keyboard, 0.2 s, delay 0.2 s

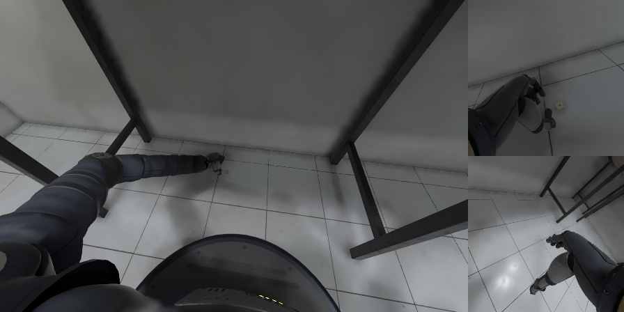R 701 329 -127, 0 100 0, 92 0 39, 96, tips 15 -12 123, 21 106 124, 4 106 125, -13 107 122, -28 104 102. L -63 740 511, 37 93 0, -1 0 -100, 17, tips 18 -24 107, 17 -69 108, 6 -43 74, -9 -40 66, -21 -39 60. Base. Camera 775, 0 78 62, 100 0 0

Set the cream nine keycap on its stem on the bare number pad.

L> d12 f11 s2 q1 x1
